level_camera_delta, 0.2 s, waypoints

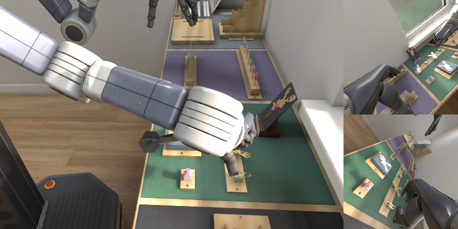R 107 405 365, 36 93 0, 10 -4 99, 16, tips 17 25 106, 17 69 108, 6 43 74, -10 40 66, -21 39 59. L -11 267 725, 8 98 -16, -95 13 28, 96, tips 15 12 123, 21 -106 124, 4 -106 125, -13 -107 122, -28 -104 102. Camera 475, -2 63 78, 100 3 0

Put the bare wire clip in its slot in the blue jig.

R503546500500500500496t501502500i501496500m500500501r500501500l500500500 L500500500500500500500
